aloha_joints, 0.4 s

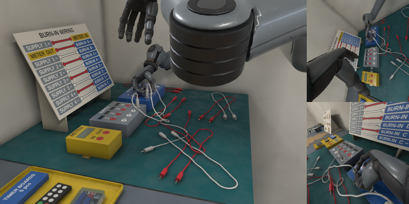R joints 47 55 -76 47 -27 63 135, 579 -250 64, -46 56 -69, 85 51 -15, 0, tips 17 33 109, 25 54 109, 6 45 63, -14 43 57. L joints 51 56 -35 135 65 -87 21, 489 76 333, 12 18 -98, -62 78 7, 96, tips 17 13 122, 29 -106 123, 6 -107 125, -18 -107 121. Torso joints 702. Base. Camera 252 762 424, 26 -90 -35, -96 -28 0
[0.887, 0.986, -0.605, 2.353, 1.133, -1.518, 0.367, 1.00, 0.017, 0.013, 0.122, 0.029, -0.106, 0.123, 0.006, -0.107, 0.125, -0.018, -0.107, 0.121, 0.823, 0.959, -1.324, 0.816, -0.478, 1.105, 2.357, 0.00, 0.017, 0.033, 0.109, 0.025, 0.054, 0.109, 0.006, 0.045, 0.063, -0.014, 0.043, 0.057, 0.702, 0.000, 0.000, 0.000]

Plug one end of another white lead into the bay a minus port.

[0.891, 0.982, -0.609, 2.347, 1.133, -1.518, 0.365, 1.00, 0.017, 0.013, 0.122, 0.029, -0.106, 0.123, 0.006, -0.107, 0.125, -0.018, -0.107, 0.121, 0.819, 0.937, -1.329, 0.784, -0.474, 1.112, 2.342, 0.00, 0.022, 0.055, 0.095, 0.024, 0.036, 0.096, 0.006, 0.045, 0.064, -0.013, 0.043, 0.056, 0.702, 0.000, 0.000, 0.000]
